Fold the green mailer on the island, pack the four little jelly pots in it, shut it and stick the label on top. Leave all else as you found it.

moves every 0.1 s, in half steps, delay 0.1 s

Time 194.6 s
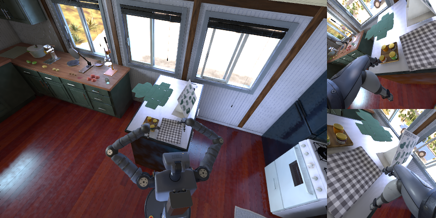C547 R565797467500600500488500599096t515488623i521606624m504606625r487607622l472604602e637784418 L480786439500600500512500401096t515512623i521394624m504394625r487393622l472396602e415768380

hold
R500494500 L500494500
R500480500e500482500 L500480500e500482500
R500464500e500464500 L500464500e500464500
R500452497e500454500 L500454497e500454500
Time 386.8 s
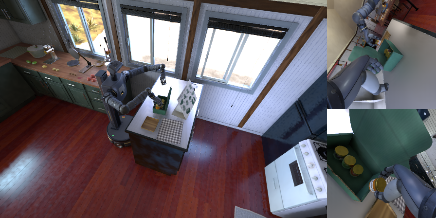C547 R501801541500599485600501504039t515520624i524574625m506574625r490542556l478542551e421764485 L517793632535589471530518593045t515483624i521424625m504424625r488423621l472421609e452787707

R526580530502488499500
R508592509
R499578498
R497556497
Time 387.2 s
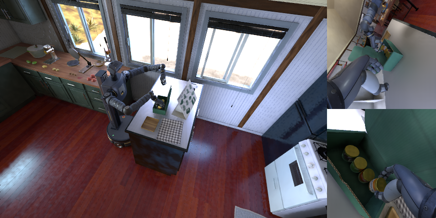C547 R506818547501599486599500512039t515520624i524574625m506574625r490543556l478542551e427772490 L517793632535589471530519593045t515483624i521424625m504424625r488423621l472421609e452787707

R499530498e497506497
R500514500t502520496i499489498m499491498e501500502
Rt501507499i500496499m500497499
R499512498t501499500i500501500m500501500
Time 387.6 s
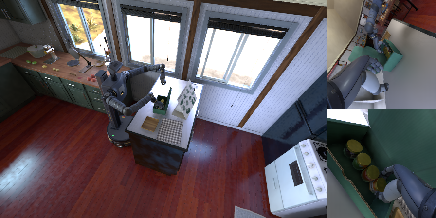C547 R506823547502599486599500512039t515520624i524574625m506574625r490543556l478542551e427775489 L517793632536589471530519593045t515483624i521424625m504424625r488423621l472421609e452788706

Rt501498500i500502500m501502500
Rt501497500i500503500m500503500
Rt501497500i500504500m500504500
Rt500493500i500507500m500507500r500500503l500498504
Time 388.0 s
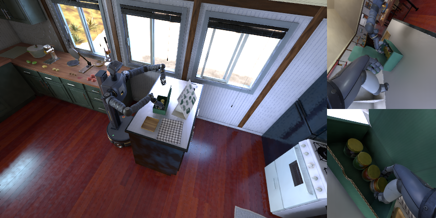C547 R506825547502599486599500512045t515517624i524577625m506577625r490543556l478542551e427775489 L517793632535589471530519593045t515483624i521424625m504424625r488423621l472421609e452788707

Rt500495500i499504500m500505500r500499504l500499503
Rm500502500r500498507l501498505
Rr500499504l501499502 Lt500501501i500497501m500499500
Rr500501503l500500502 Lt500509502i501489502m500493501r500508498l501503500
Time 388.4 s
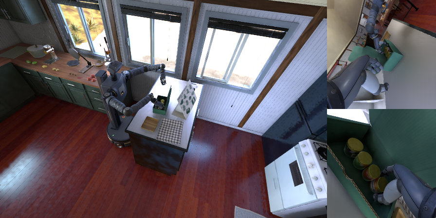C547 R506825546502599486599500512056t515512624i523582625m506582625r490541562l478540555e427776489 L517793632535589471530519593045t515483624i521424625m504424625r488423621l472421609e452787707

Rr500500502l500500502 Lt500519501i502481501m501483501r501524485l503520495
Lt500524498i502480499m502476500r502536461l506535479
Rr500500502 Lt500520497i502483497m502478499r502527454l506535459
Rr500500502l501500502 Li501490498r501511466l502519458
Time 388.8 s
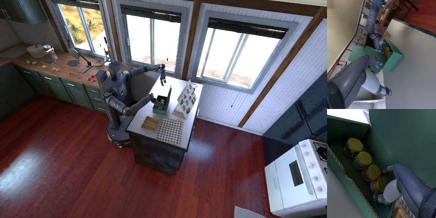C547 R506825546502599486599500512056t515511624i523582625m506582625r490541564l478540557e427775489 L517793632535589471530519593087t515504625i523402626m505403626r489456594l478450596e452787707

Li501494499l501505476
Rr500499501
R500498500t500501500 Lt500498501i500503501m500502500r500499495l500499496
R500468500 L503498497497494508500t500490501i500512501m500510500r500499496
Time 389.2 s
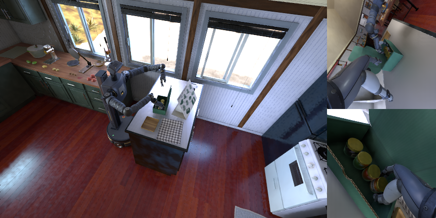C547 R506825546502599486599500512056t515511624i523582625m506582625r490541566l479539559e427775489 L517793632535589471530519593096t515513623i524395624m506394625r490461570l478462563e452787707

R498426501t500502500i500498500m500499501 L509494495490484519500t500488501i500512500m500512500
R498400507503502495500t500505500i500495500m500496501 L512492492487478525500t500487501i500510499m500512500
R498396513509504487500m500495500e490458498 L513492494485476526500i500510500m500512500l501500500
R496398517516506481500t500505500i500495500m500495500e486464493 L513492494485476526500i500513500m500512500
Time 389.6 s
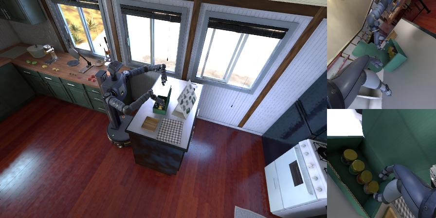C547 R506808548505599488599497511050t515515624i523579625m506580626r490540566l479540559e427770489 L519792630526591468516529594075t515498627i523409625m506408625r490460566l478461560e453788706

R494398521519508479500t500501500i500499500m500499500e486470493 L512494492487478525500t500497498i500513500m500512500
R493400522519508479500t500512498i500494499m500494498r500500499l500500499e488472495 L513494491487478525500t500492499i500511500m500512500
R494400524519506479500t499500500i500499500m500499500r501500500l500500501e487468498 L512494492485478526500t500489500i500505500m500510500
R501400523519506476500t500513498i500493499m500493499r500500498l500500499 L512492492485476526500t500488500i500505500m500505500
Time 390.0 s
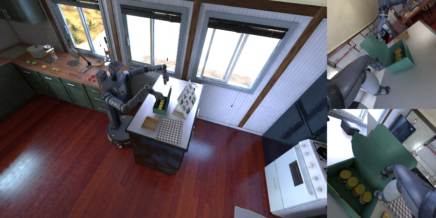C547 R505786553520598501598480504037t515522624i523574625m506574624r490540566l479540559e424763488 L521791629514591462493540592052t515492624i523424625m506423625r490460566l479461560e453788705

R510402523519508476500t500496501i500501501m500501501r500500501l500500501 L512494492487476525500t500493500i500501500m500501500
R524408524520508477500r500500501 L513494494487478525500t501490499i500508499m500506499r500500499l500500499e495498504
R538412523520508477500r500500501 L513494494485478526500t500497500i500501500m500501500r501500500l500501500e495498504
R548418522517508477500i500501500 L513494494485478526500t500495500i500503500m500503500l500501500e495500504
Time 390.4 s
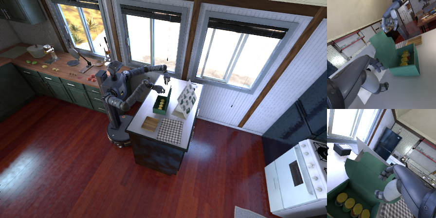C547 R509765558537592513593463494038t515521624i523574626m506574625r490540566l478539560e423757490 L523789627504589454469545584035t515480624i524430625m506429625r490460566l479461559e453788705

R554422520519506476500 L512496495487478525500t500500501i500497500m500498500l500500501e497498505
R559450510517506477500 L512494495487476525500i500498500r499500500
R563488496517506480500 L512492492487476525500t500501500r499500500
R546508492511504485500e510516502 L512494492487478525500
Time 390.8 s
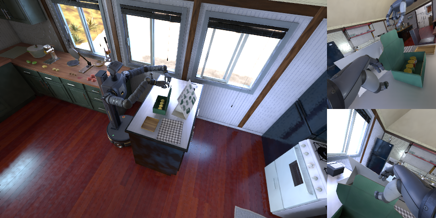C547 R522751562553582523585450484040t515519625i523574626m506574625r490540566l478539560e428755496 L526788625496583445446545571036t515479625i524428625m506428625r490460566l478461560e453788706

R520508493e503506497 L512496492485478526500
L509496492485478526500
R496500501 L508494493487478525500
L510494494487476525500
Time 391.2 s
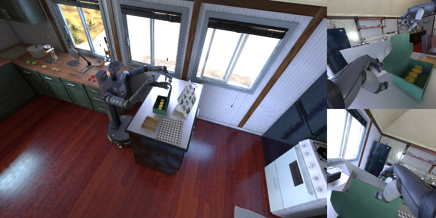C547 R526752561557579525582447481040t515519625i523574626m506574625r490540566l478539560e429758497 L528786623491575435427539556036t515479624i524428625m506428625r490460566l478461560e452787707

L512494492485476526500
L510496494485478526500
L510494494487478525500
L510494494487476525500
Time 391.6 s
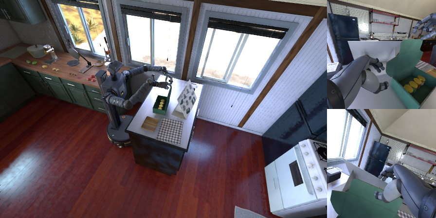C547 R527752561557579525582447481040t515519625i523574626m506574625r490540566l478539560e429758497 L531785621489566426412529538036t515479624i524428625m506428625r490460566l478461560e451786707

L510496494487476525500
L509496492485478526500
L509494492485478526500
L509496492485478526500
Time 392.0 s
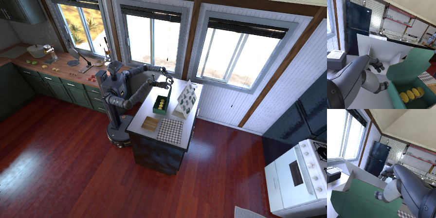C547 R526752561557579525582447481040t515519625i523574626m506574625r490540566l478539560e429758497 L533783620491555417403514520036t515479624i524428625m506428625r490460566l478461560e451785708

L508494493487478525500
L505496496492484518500
L503498497497492508500
hold
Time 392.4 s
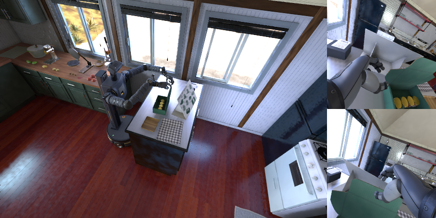C547 R526752561557579525582447481040t515519625i523574626m506574625r490540566l478539560e429758497 L535782618495548412400500506036t515479624i524428625m506428625r490460566l478461560e451783708

L500500500
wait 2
R500510500t500506500i500494500m500495500
R500518500
R502524499m500495500
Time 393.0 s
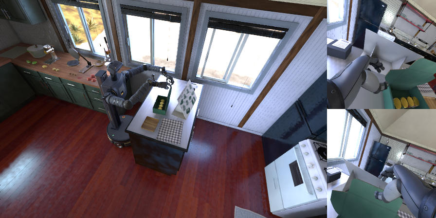C547 R526753561557579525582447481038t515520625i523573626m506573625r490540566l478539560e429758497 L535782618495547412400499506036t515479624i524428625m506428625r490460566l478461560e451782708

R502524499t500507499i500496499m500497499r500500499l501500499
R500520500t500503500i500496500m500497500r500500499l501500500
R500518500t500504500i500495500m500495500r499500500
R500520500t500503500i500496500r500500501
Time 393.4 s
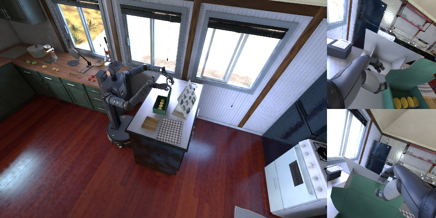C547 R527758561557579525582447481024t515528624i523566625m506568625r490540566l479539559e429761495 L535782618495547412400499506036t515479624i524428625m506428625r490460566l478461560e451782708

R500520500500502500500t500501500i500499500m500499500
Rt501511497i499495498m500495498r500500498l500500499
Rt500508497i499495498m500497498r500500497l500500497
Rt500508497i499493498m500496498r500500497
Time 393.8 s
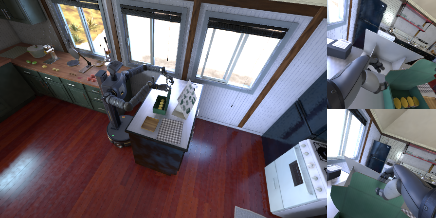C547 R526760561557578524582446480018t516532624i524565625m506565625r490540566l479539559e429763495 L535782618495547412400499506036t515479624i524428625m506428625r490460566l478461560e451782708

Rt500504499i499494499m500497499r500500497l500500497
R502508499t500504499
Rt500504499i500497499m500497499r500501498l500501498
Rt500505499i500496499m500497500
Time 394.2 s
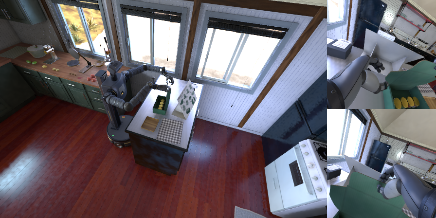C547 R527762561557579524582447480004t516540621i523559624m506560623r490540562l478540556e429763495 L535783618495547412400499506036t515479624i524428625m506428625r490460566l478461560e451783708

Rt500505499i500495499m500497500r500501499
Rt501507498i499494499m500497500r500501499
Rt501508497i499492498m499496499
R500502500t501510496i499490497m499495498r500500499
Rt501511496l501500499
R500504500t501512495i498489496m500495498r500500499
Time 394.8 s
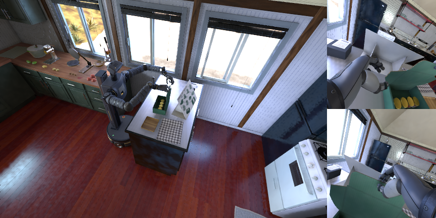C547 R527762561557579524582447480000t516542621i524557625m506556623r490541560l478541555e429763495 L535782618495547412400499506036t515479624i524428625m506428625r490460566l478461560e451782708

R510506496501500504500t501514495l500500499
R530506492502500509500t501514494i497488495m500494497r500501499
R546508489503500513500t501515494i497487495m500493497e515490527
R553512488503500516500t501516493i498485495r500501499l500500499
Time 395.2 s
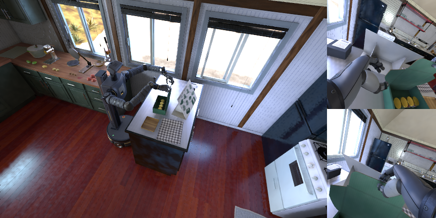C547 R530762560554580525584450479000t517543621i523558625m506556623r490542559l478541554e430763496 L534782618495547412400500506036t515479624i524428625m506428625r490460566l478461560e451782708

R555512487503500516500
R555514487503500516500t501517492i497483493m499491496r499500499l500501499
R536512493501500504500t500519491
R503510500494500484500
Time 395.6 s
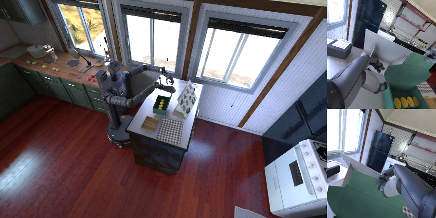C547 R541763557545585528589460478000t517544621i523558625m506555623r490542558l478541552e435761505 L535782618495547412400499505036t515479624i524428625m506428625r490460566l478461560e451783708

R480510504491500471500t501521490i497482492m500490495r500500499l501500499
R476514505492500470500e479520457
R478516505494500471500t501522488i498480491m499489494r500501499
R483520504493500474500
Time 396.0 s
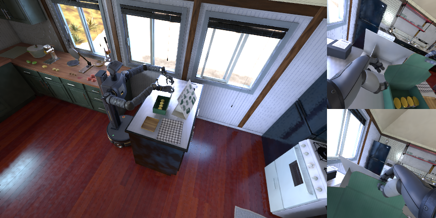C547 R537763558561576524579442481000t516544621i520558625m507556624r490542557l478541552e432764499 L534782618495547412400500506036t515479624i524428625m506428625r490460566l478461560e451783708

R477528504492500472500
R469538503491500468500
R466552506493500467500t502520490i502478490m500487493r500500499l500501499
R470566505494500468500t503521489i503481493m500487494
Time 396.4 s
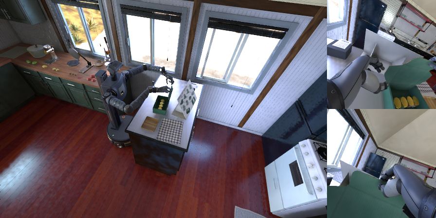C547 R530764560577561520564424485000t516547620i518559625m505557623r490543557l479541551e430771493 L534782619495547412400500506036t515479624i524428625m506428625r490460566l478461560e451783708

R479574503495500476500e488572484 Le498500501
R489566502496500483500e492558494
R494556502497500487500t503525486i496486494m500488494e493546495
R498550501498500491500t504528484e495540497
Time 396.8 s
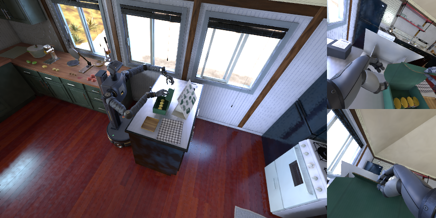C547 R526775561587546517549413488000t516542622i525554624m505557623r490543556l478542551e427785489 L535782618495547412400500506036t515479624i524428625m506428625r490460566l478461560e451782708

R503538500499500496500t502515493i498494497m500493497
R503516500t501500500i502499500m500497500
R493498501502498506500t501498500i503502500m500499500
R481474506504498510500t501498499i502504500m500501500
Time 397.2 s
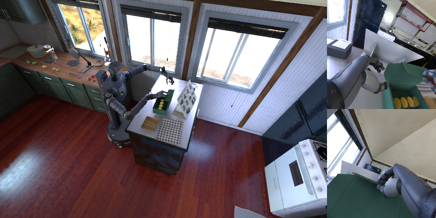C547 R525779561589542516544411489003t516539623i524555625m505559624r490543556l478542551e427791489 L535782618495547412400499506036t515479624i524428625m506428625r490460566l478461560e451783708

R480468507502500509500t500498499i501505500m500503500
Rt499486501i502515500m500514501r500498504l500498503
R498498501500500503500t499484502i501518501m501518502r500499504
Ri500517500m501515501r500498507l501498506
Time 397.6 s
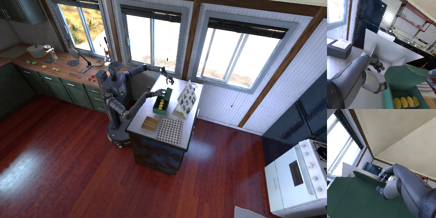C547 R522774562587546517548413489020t516532623i526566625m505568624r490542558l478541552e426787488 L535782618495547412400500506036t515479624i524428625m506428625r490460566l478461560e451783708

Rt500493501i498505501m501503501r500499506l501499503
R496488498501500502500i498498500m501496500r500500505
R483452496504500510500r500500504l500500502e495456491
R470428484510498518500i499497500r500500504e483434480 Le500494503
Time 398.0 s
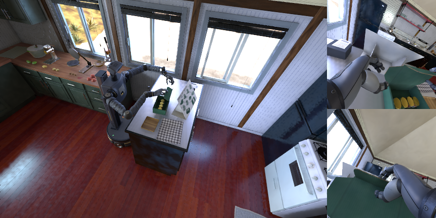C547 R521772562586548517550414488038t515522624i524574625m506574625r490541565l479539556e426786488 L535782618495547412400499506036t515479624i524428625m506428625r490460566l478461560e451783708

R459446462518496521500r500499502e462452462
R455478441527494522500r500500499l500500502e444484448
R457494429530494522500e433494444
R456498424530494522500r500500499 Le500500500
